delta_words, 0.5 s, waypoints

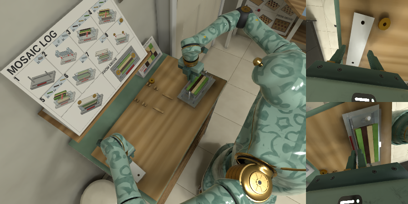R 121 878 613, 7 99 -7, 78 -10 -61, 7. L -184 905 221, -1 100 -1, 66 1 75, 66. Base. Camera 972, -6 87 49, 100 7 0

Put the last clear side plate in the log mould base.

R up 1 tipaway 1 open 15 L left 1 tipaway 0 B500500500
